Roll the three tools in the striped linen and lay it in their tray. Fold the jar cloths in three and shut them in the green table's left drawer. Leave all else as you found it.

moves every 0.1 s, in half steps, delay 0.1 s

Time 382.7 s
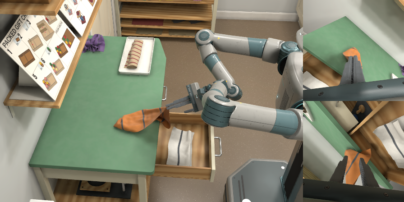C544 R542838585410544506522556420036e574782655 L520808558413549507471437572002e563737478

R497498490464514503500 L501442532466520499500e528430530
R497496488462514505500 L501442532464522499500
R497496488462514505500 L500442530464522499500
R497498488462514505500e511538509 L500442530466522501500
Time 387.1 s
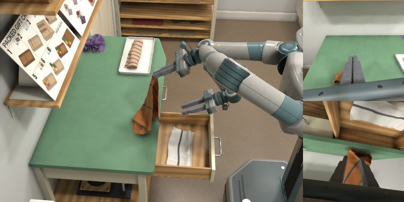C544 R540837580409541501499500400036e579800660 L505781583416554507500488599002e575713500

L500496522
L499496516
hold
L502498504
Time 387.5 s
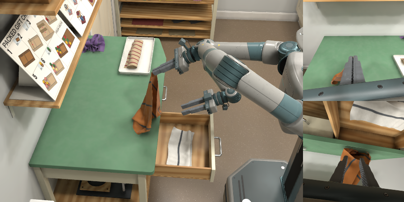C544 R540837580409541501499500400036e579800660 L504780587416554507500488599002e575713505

hold
hold
hold
hold
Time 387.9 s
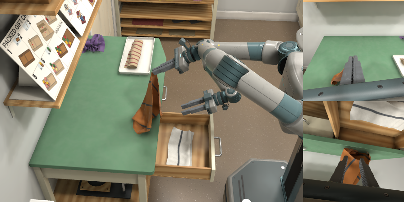C544 R540837580409541501499500400036e579800660 L504780588416554507501488599002e575713505

hold
hold
hold
hold
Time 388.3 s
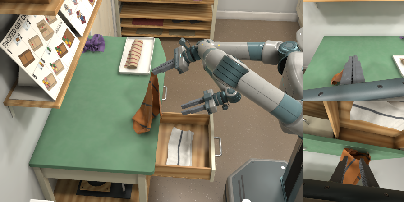C544 R540837580409541501499500400036e579800660 L504780588416554507501488599002e575713505

hold
hold
hold
hold
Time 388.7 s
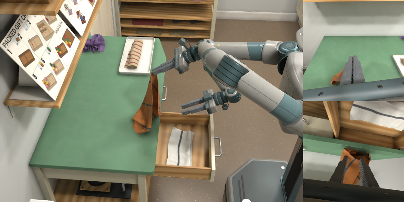C544 R540837580409541501499500400036e579800660 L504780588416554507501488599002e575713505

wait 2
R502498504500498500500 L504498502500498500500
R503498512500496500500 L504498506500496498500
R504498522500494500500 L507498513500494498500
R505498532500494498500 L508498519500492496500
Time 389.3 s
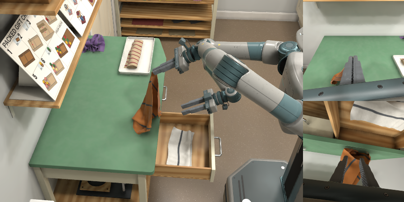C544 R540837581409541500500500400036e580800661 L504781588416554506499488599002e576713506

R505496540500492498500 L512498525500490496500
R506496546500490498500e542472577 L512498529500488496500
R506496550502488498500 L514498531500488496500
R506496550502488498500 L514498531500486496500
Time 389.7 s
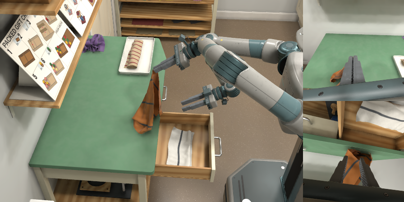C544 R540837588410542496504500400036e585797672 L506780593417556501493488599002e576714513

R504498552500490498500 L512498531502486494500
R502500552500490496500 L512498529502486494500
R502500552500488496500e570464575 L512498531502486494500
R502498550502488496500 L514498531500486496500
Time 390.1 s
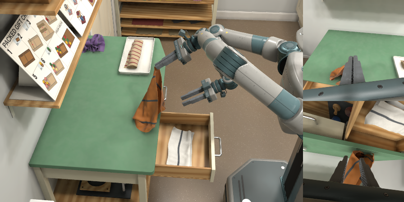C544 R541837597411544490511500401036e596792687 L508781599420559494484488598002e578716523

R506496550502488498500 L514496531500486496500
R508496552500488498500 L514498531500486496500
R510494551500488498500 L512498531502486496500
R510496549500490498500 L514498531502488496500
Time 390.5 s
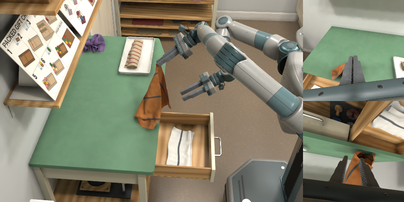C544 R541837607412546484518500402036e610786699 L510781605423562487475489596002e580719533

R507496544500490498500 L512498525502488496500
R505496536500492498500 L510496521500490496500e516518547
R504496528500494498500 L507498515500492498500
R504498520502494498500 L507496511
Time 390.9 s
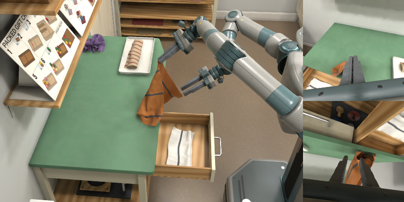C544 R543837616414547478524500403036e624783708 L512781610426564481467490594002e582722541

R503498512 L506498506502496500500
hold
R502496498500500500500
L502496496500500500500
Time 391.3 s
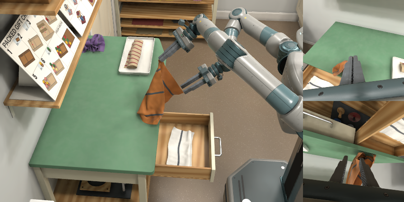C544 R543837619415548476527500404036e628782711 L512781612427565480465489593002e584723544

hold
R502498498
L502498498
hold
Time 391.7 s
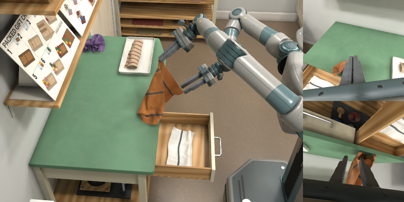C544 R543836619415548476527500404036e628782711 L512781612427565480465490593002e583723544

hold
hold
hold
R502498496 L502496496
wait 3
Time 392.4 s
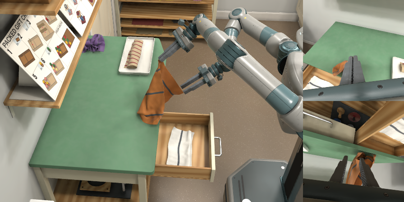C544 R543837618415548476527500404036e628782711 L512781612427565480465490593002e583723544

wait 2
Le488518501
L504498498e476536496
Re498494500 Le465552493
Le463560493
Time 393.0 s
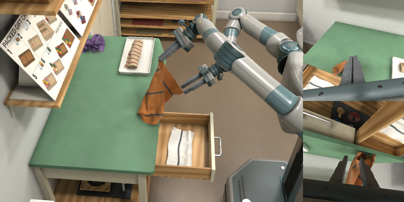C544 R543837618415548476527500404036e628782711 L512780612427565480465490593002e582725543

Le466560497
Le470560498
L500498498
L496498498
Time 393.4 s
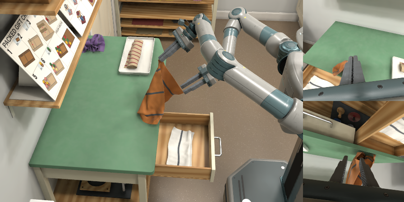C544 R543837618415548476527500404036e628781710 L512781612427565480465490593002e575735541

L490498499
R502496498 L486498501
L480498504
L474498504
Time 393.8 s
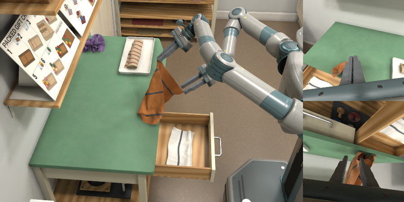C544 R543836618415548476527500404036e628781710 L510781613427565480465490593002e574737542

L472498504
L472498504
L476498504
L478498504
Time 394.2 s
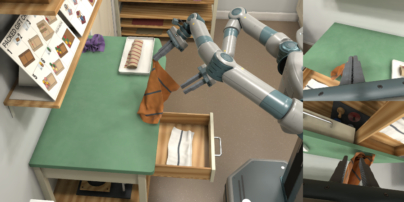C544 R543836618415548476527500404036e628781710 L504781614427565479465490593002e575739545

L484496501
L488496501
hold
hold
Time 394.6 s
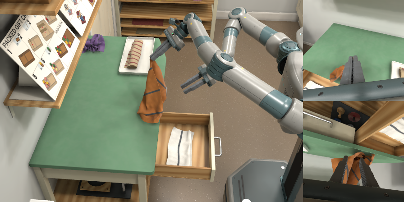C544 R543836618415548476527500404036e628781710 L501781615427565480465490593002e576741547

hold
hold
hold
hold
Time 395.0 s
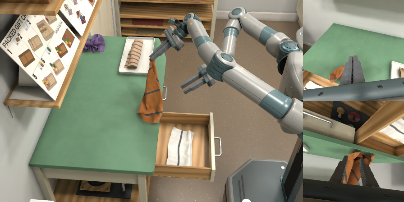C544 R543836618415548476527500404036e628781710 L501781615427565480465490593002e576741547

hold
hold
hold
hold
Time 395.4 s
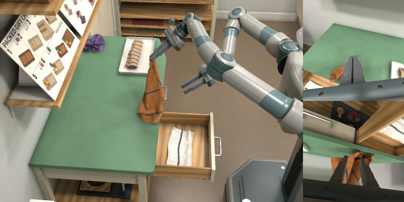C544 R543836618415548476527500404036e628781710 L501781615427565480465490593002e576741547

hold
hold
hold
hold
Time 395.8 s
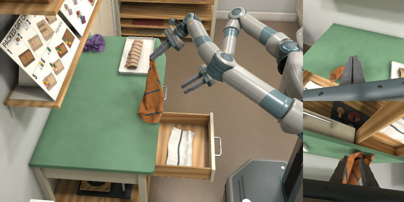C544 R543836618415548476527500404036e628781710 L501781615427565480465490593002e576741547

hold
hold
hold
hold
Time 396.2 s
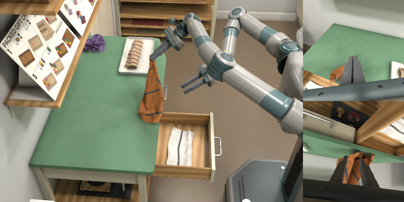C544 R543836618415548476527500404036e628781710 L501781615427565480465490593002e576741547

hold
hold
hold
Re508516503
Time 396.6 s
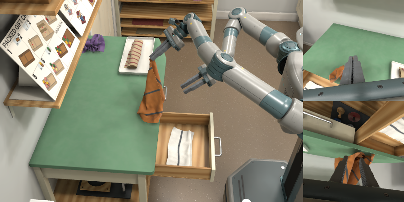C544 R543836618415548476527500404036e628781710 L501781615427565480465490593002e576741547

Re514534503
Re518542505 L502498498
Re518540505
Re518540503
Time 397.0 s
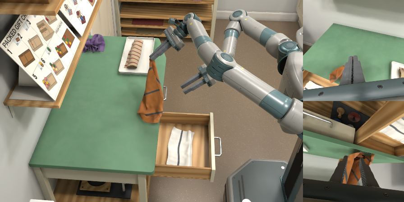C544 R543836618415548476527500404036e629785711 L501781615427565480465490593002e576741547

Re518542501
Re518542501
Re518542501
Re518542499
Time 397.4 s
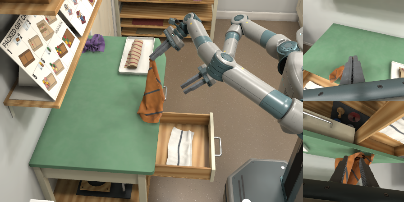C544 R543836618415548476527500404036e632792711 L501781615427565480465490593002e576741547

Re518544497
Re516542495
Re516542495
Re516542495
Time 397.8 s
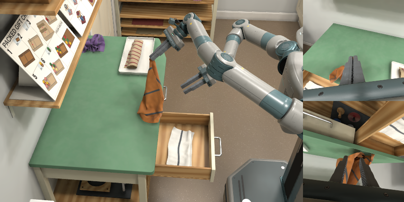C544 R543836618415548476527500404036e635800711 L501781615427565480465490593002e576741547

Re517544493
Re517544493
Re517546491
Re515548489
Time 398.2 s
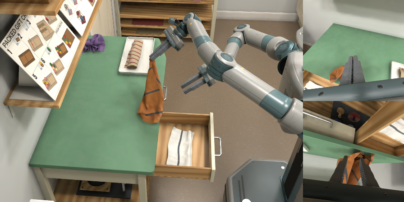C544 R543836618416548476527500404036e638808709 L501781615427565480465489593002e576741547

Re517550487
Re517552485
Re517554481
Re516556479
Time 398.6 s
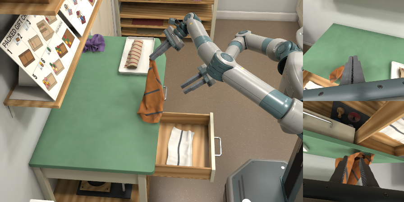C544 R543836618416548476527500404036e641816707 L501781615427565480465490593002e576741547

Re516558477
Re518560473
Re518562469
R500496500500500502500e516546477 L504494494500502500500
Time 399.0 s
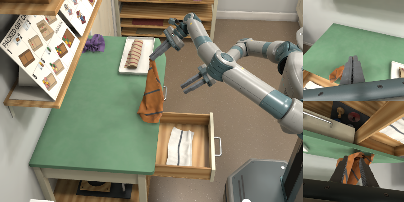C544 R543836618416548476527500404036e644827703 L501781615427565480465490593002e576741547

R500492502500496502500e513518493 L503486490500504500500
R500484504500492502500e513486513 L505474484500508500500
R498478506498488502500e516464527 L506462479498512500500
R497472510498484504500 L508452473498516500500
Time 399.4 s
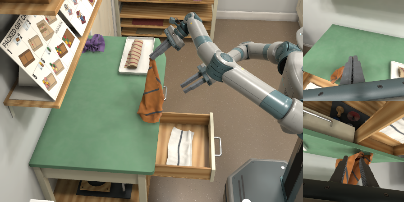C544 R543835619416547473530500405036e646831701 L501778614426565482468490594002e575739544

R497466512498478504500 L510442469498520498500
R497462514498476504500 L511434465500522498500
R499460516498474504500 L513430463500524498500
R497460516498474504500 L511428463498526500500
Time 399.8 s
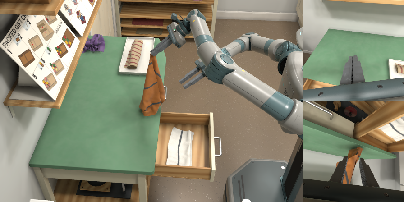C544 R542829622419545462542499409036e650820708 L503768608424565491481491598002e572732533

R497458516498474504500 L511430463498526500500
R495460512496472504500 L513434463498528500500
R493460509496472504500 L515442463498530498500
R490462505496474504500 L515454465500532498500
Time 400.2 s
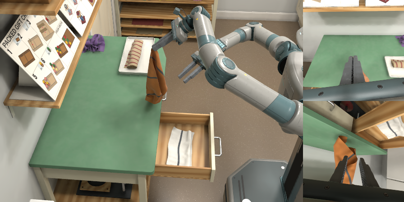C544 R541823625426543448557499418036e654806714 L505756602424564504498492600002e571726519

R488466497498476504500 L514466469500534500500
R485470493498478502500 L514478473500534500500
R485474487498478502500 L516486475500534500500
R485476487498480500500 L516490477500534500500
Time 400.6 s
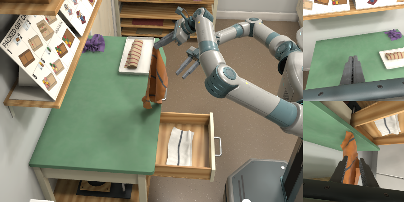C544 R538817625434540437569500427036e652800716 L507750597426565519518492598002e569724503

R485474485498480502500 L516490477500534500500
R485474487498480502500 L516490475500534498500
R487476487498478502500 L516488475502534498500
R485474487498478502500 L518488477502534498500
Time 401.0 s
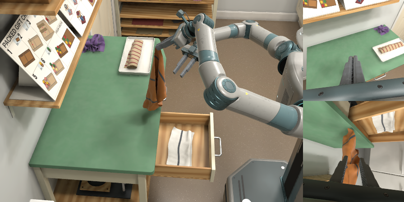C544 R535813623442539428578499437036e647802714 L509748593432565534539492592002e567727490

R485474487498480500500e454516482 L518490477502534500500
R485476487498480500500 L518490477500534500500
R487476487498480502500 L518490475500534500500e498522448
R487476487498480502500 L518490475500534500500
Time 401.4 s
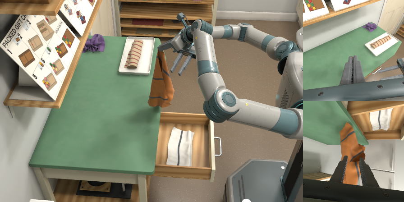C544 R532809621452538421585499448036e639805711 L512747589441565548557492582002e566731479

R487474489498480502500 L518488475502534500500
R485474489498480502500 L520488474502534500500
R485474487498480502500 L520490474502534500500
R487476489498480500500 L518490475500532500500
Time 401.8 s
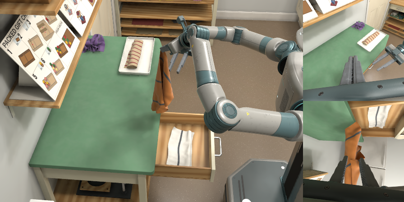C544 R529805619462536415591499460036e631808706 L515745585452564560573492568002e566736470

R489478489498482500500 L516490477500528500500
R491482493498486502500 L515492481500522498500
R495486492500490502500 L513494485500516500500
R498490496500494500500 L509496489500512500500
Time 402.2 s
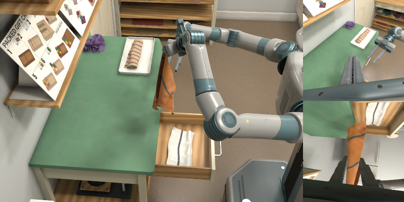C544 R527801618472534411595500470036e622809702 L518744581463565567583491555002e565740465

hold
L504498496
hold
hold
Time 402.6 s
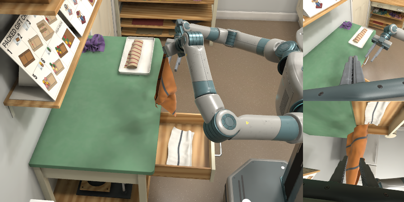C544 R526801617474534410596499472036e620809701 L518744580466565568585491551002e565741464

hold
hold
hold
hold
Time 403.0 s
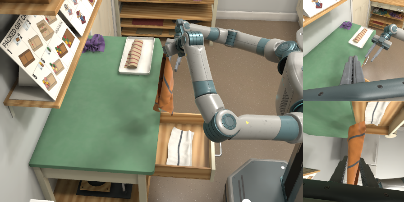C544 R526800617473534410596499471036e620809701 L518744580465565568585491552002e565741464

hold
hold
hold
hold
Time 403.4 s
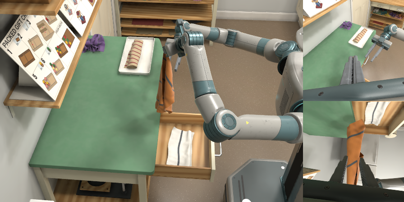C544 R526800617473534410596499471036e620809701 L518744580465565568585491552002e565741464

hold
hold
hold
hold
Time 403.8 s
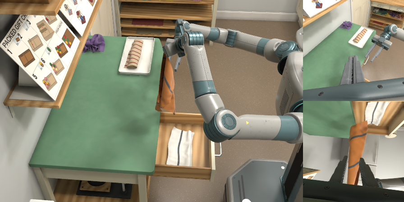C544 R526801617473534410596499471036e620809701 L518744580465565568585491552002e565741464

hold
hold
hold
hold
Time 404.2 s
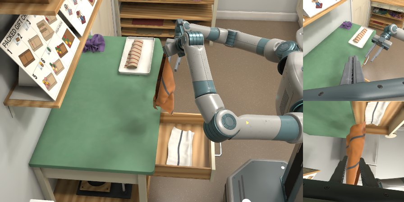C544 R526801617473534410596499471036e620809701 L518744580465565568585491552002e565741464

hold
hold
hold
hold
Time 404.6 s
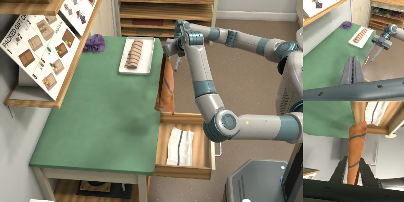C544 R526800617473534410596499471036e620809701 L518744580465565568585491552002e565741464

hold
hold
hold
hold
